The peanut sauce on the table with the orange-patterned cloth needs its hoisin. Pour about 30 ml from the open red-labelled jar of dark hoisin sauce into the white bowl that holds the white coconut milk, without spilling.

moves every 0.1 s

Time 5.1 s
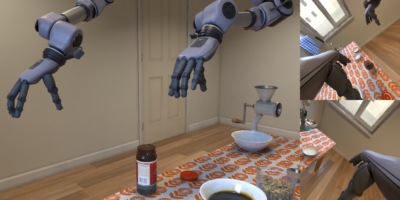C510 R423539432500600500427500432096t515488623i526605624m505606625r484606622l460602603e451449520 L524526428500600500573500568096t515512623i526395624m505394625r484394622l460398603e605467496

hold
B501499502
B503497507
B505495515
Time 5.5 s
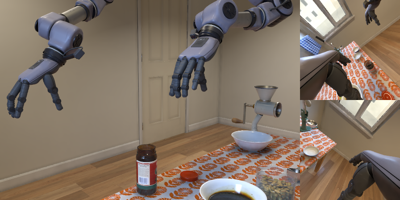C510 R423539431500600500428500431096t515488623i526605624m505606625r484606622l460602603e451449520 L525526428500600500572500569096t515512623i526395624m505394625r484394622l460398603e605467497

B508492523
B511490530
B514488536
B516485543
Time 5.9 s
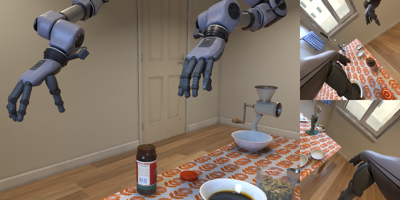C510 R429539422500600500435500424096t515488623i526605624m505606625r484606622l460602603e448449514 L530526429500600500565500576096t515512623i526395624m505394625r484394622l460398603e603467504

B518483550
B521481557
B523480561
B525478566
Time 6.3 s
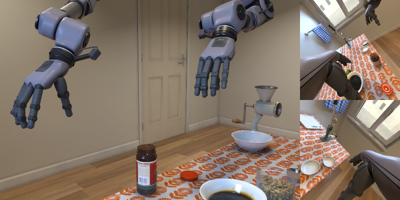C510 R441539407500600500449500414096t515488623i526605624m505606625r484606622l460602603e444449502 L539526432500600500551500586096t515512623i526395624m505394625r484394622l460398603e599467517

B527476571
B528476573
B530475578
B530474580
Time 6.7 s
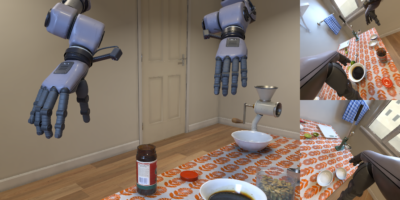C510 R459539392500600500470500405096t515488623i526605624m505606625r484606622l460602603e441449485 L550526438500600500530500595096t515512623i526395624m505394625r484394622l460398603e589467534

B531472584
B531473583
B532473584
B533473585
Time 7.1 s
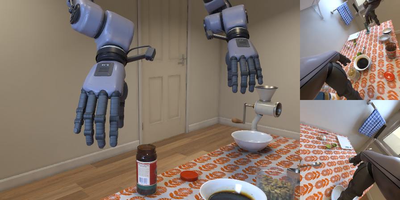C510 R484539380500600500495500400096t515488623i526605624m505606625r484606622l460602603e443449465 L560526447500600500505500600096t515512623i526395624m505394625r484394622l460398603e573467551

B532473582
B532473583
B530474579
B529475576
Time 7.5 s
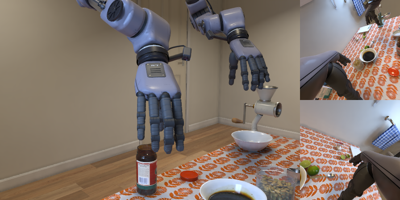C510 R510539374500600500519500402096t515488623i526605624m505606625r484606622l460602603e449449447 L567526459500600500481500598096t515512623i526395624m505394625r484394622l460398603e555467562

B528476574
B526477569
B524479564
B522481558
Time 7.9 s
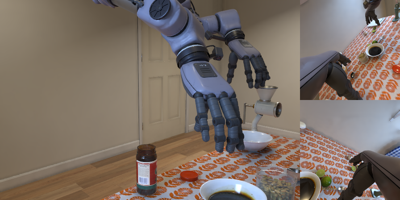C510 R531539375500600500539500408096t515488623i526605624m505606625r484606622l460602603e458449433 L570526469500600500461500592096t515512623i526395624m505394625r484394622l460398603e537467567

B520482555
B518483549
B515485542
B513488535
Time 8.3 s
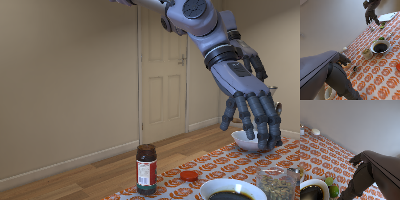C510 R546539378500600500551500414096t515488623i526605624m505606625r484606622l460602603e466449425 L572526476500600500449500586096t515512623i526395624m505394625r484394622l460398603e524467569

B510491527
B507493520
B504495513
hold
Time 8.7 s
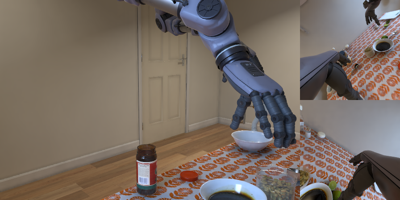C510 R552539379500600500556500417096t515488623i526605624m505606625r484606622l460602603e469449421 L572526479500600500444500583096t515512623i526395624m505394625r484394622l460398603e518467569

hold
hold
R500502500 L500502500
R500508500e500508500 L500508500e500508500
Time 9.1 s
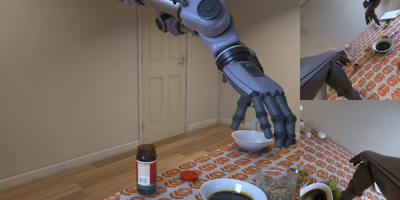C510 R552540379500600500556500417096t515488623i526605624m505606625r484606622l460602603e469449421 L572526479500600500444500583096t515512623i526395624m505394625r484394622l460398603e518467569

R500516500e500516500 L500516500e500516500
R500523500e500521499 L500522500e499522499
R500527500e499523499 L500526500e498524499
R501526499e499523500 L500526500e498524498
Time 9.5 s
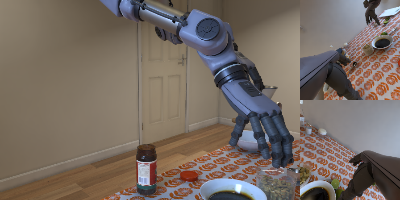C510 R551550380501600500556500417096t515488623i526605624m505606625r484606622l460602603e469457421 L572537479500600500444500583096t515512623i526395624m505394625r484394622l460398603e517476569

R501524499e500523500 L500523500e499522500
R502517499e501521501 L500516500e503519503
R502508500e501512501 L500507500e503510502
hold
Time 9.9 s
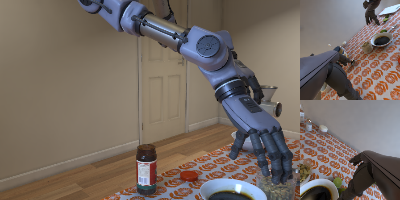C510 R552556380500600500556500417096t515488623i526605624m505606625r484606622l460602603e470466421 L572542479500600500444500583096t515512623i526395624m505394625r484394622l460398603e518484569

hold
R499501500
L500501500
Lt500499500i500501500m500501500r500501500l500501500
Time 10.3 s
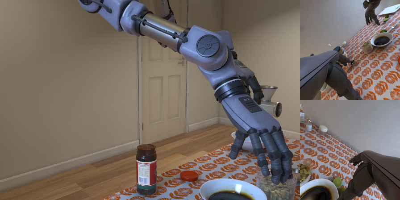C510 R552556380500600500556500417096t515488623i526605624m505606625r484606622l460602603e469465421 L572542479500600500444500583096t515512623i526395624m505394625r484394622l460398603e517484569

L496500497498500502500m500501500r500504500l501502501
L491501493496500505500t500494502i500503501m500502500
L483502488494499508500t500498501m500503500l501502502
L475503482492499512500
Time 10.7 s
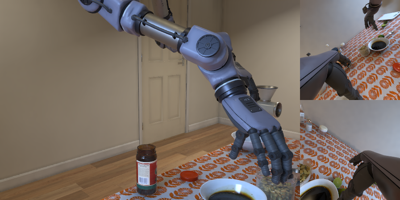C510 R552556380500600500556500417096t515488623i526605624m505606625r484606622l460602603e469465421 L566543475491599493443501582096t515508624i526397625m505396625r484398622l461400604e516485568

L469506478490499514500l500501500
L467508476489499515500
L465511476489499515500
L465512476488499515500
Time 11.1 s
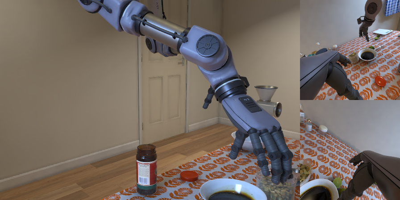C510 R552556380500600500556500417096t515488623i526605624m505606625r484606622l460602603e469465421 L551547464471593478442501581096t515509624i526398626m505397625r484398622l462404606e507490562

L465514475488498515500
L466515476489498515500
L466517476489499515500
L466518477489499515500
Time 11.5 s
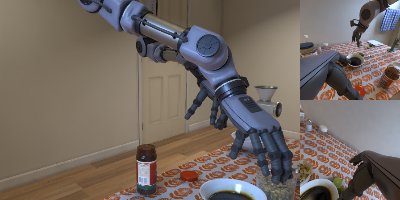C510 R552556379500600500556500417096t515488623i526605624m505606625r484606622l460602603e469465421 L537552454454581464440502580096t515509624i526398626m505397625r484398622l462404606e496495554

L468518478489499514500
L469519479489499515500
L472519480489499515500
L474520482489499515500
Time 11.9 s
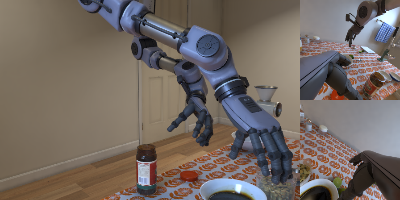C510 R552556379500600500556500417096t515488623i526605624m505606625r484606622l460602603e469465421 L521560443437560450438502579096t515509624i526398626m505397625r484398622l462404606e492498546

L477520484489499515500
L479519486490499515500
L482519488490499514500
L486518490489499514500
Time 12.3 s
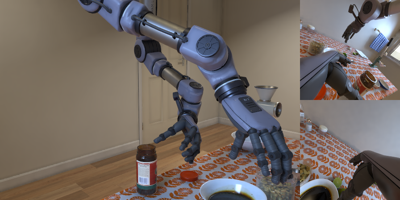C510 R552556379500600500556500417096t515488623i526605624m505606625r484606622l460602603e469465421 L512567437428536441437501577096t515509624i526398626m505397625r484398622l462404606e495501538

L491514493491499512500
L496510497494499509500
L499506500497500505500
L501502500499500502500
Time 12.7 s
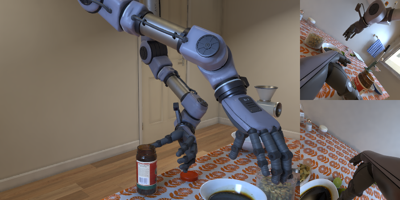C510 R552556380500600500556500417096t515488623i526605624m505606625r484606622l460602603e469465421 L510570435425522438436500577096t515509624i526398626m505397625r484398622l462404606e501502530

hold
hold
L492506494t500498500m500501500r500501500l501502501
L483512487t500495500i500503500m500505500r500504500l501503501
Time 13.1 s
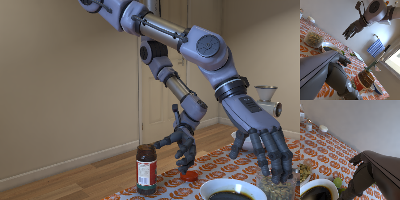C510 R552556380500600500556500417096t515488623i526605624m505606625r484606622l460602603e469465421 L509571434425522438436500577096t515508624i526398626m505397625r484398622l462405607e501502528

L475514479t500495500i499507500r500505500
L473513476t500495500i500504500m500505500r500505500
L473510477t500495500i500503499m500505500r500505500
L476507480i500501500m500501500r500504500
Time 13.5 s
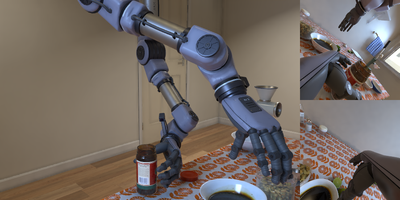C510 R552556379500600500556500417096t515488623i526605624m505606625r484606622l460602603e469465421 L496577423425522437436500577082t515501624i525404625m505404625r485405622l463411609e499503516

L481504485t500489501i500505501m500503500
L488501490t500499500i500502500
L495500496t500501500
hold
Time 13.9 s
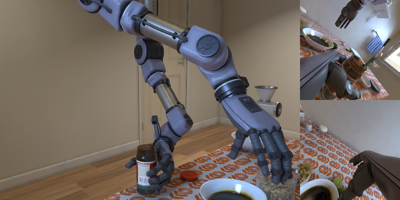C510 R552556380500600500556500417096t515488623i526605624m505606625r484606622l460602603e469465421 L492578420425522437436500577076t515497625i525407626m505406625r485406622l463411609e497503512

L500500500
hold
Lt500499500i500502500m500502500r500502500l500501500
Lt500496500i499505500m500505500r500505500l501504501
Lm500505500l501504500
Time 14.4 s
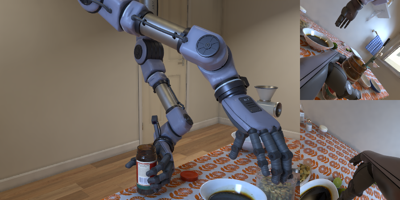C510 R552556379500600500556500417096t515488623i526605624m505606625r484606622l460602603e469465421 L492578420425522438436500577075t515498625i525409625m505408625r485408622l464414610e497503512

Lt500496500i499505500m500505500r500505500l500502499
Lt500496500i500505500m500505500r500505500
Lt500496500i500505500m500505500r500505500
Lt500496500i500505500m500505500r500505500l500502499
